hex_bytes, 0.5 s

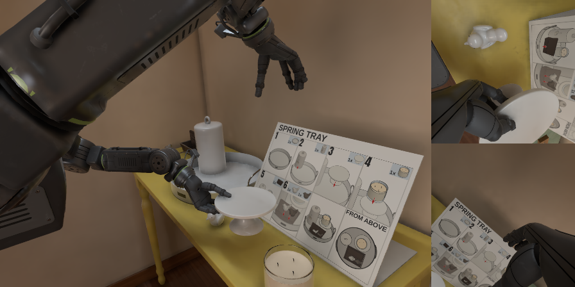R 124 102 632, 0 100 0, 86 0 51, 81, tips 13 -10 103, 18 89 104, 3 90 105, -11 90 102, -24 88 86. L -6 381 661, 87 -1 -49, -2 -100 -2, 6, tips 15 -31 104, 25 -49 105, 3 -49 105, -11 -47 102, -24 -47 92. Base. Camera 517, -3 32 95, 100 10 0

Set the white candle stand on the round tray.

8008008008008008000008008008008008008008008008008008008008008008007FD80B7FB800800800FFF8008008007FD80F7EF800800800800800800800800800800800800
